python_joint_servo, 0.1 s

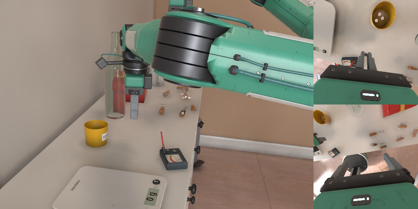R joints 130 55 -112 99 -67 97 -139, 557 -339 304, 0 0 -100, 0 -100 0, 110. L joints 98 2 -100 70 -79 83 -102, 633 -90 113, 1 1 -100, 19 -98 0, 10. Torso joints 549. Camera 442 701 441, 15 -93 -35, -98 -18 5
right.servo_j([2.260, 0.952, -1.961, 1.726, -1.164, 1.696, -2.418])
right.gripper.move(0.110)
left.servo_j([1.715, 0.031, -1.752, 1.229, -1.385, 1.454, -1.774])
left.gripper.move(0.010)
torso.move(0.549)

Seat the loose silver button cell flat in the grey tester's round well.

left.servo_j([1.738, 0.092, -1.749, 1.420, -1.390, 1.440, -1.639])
left.gripper.move(0.000)
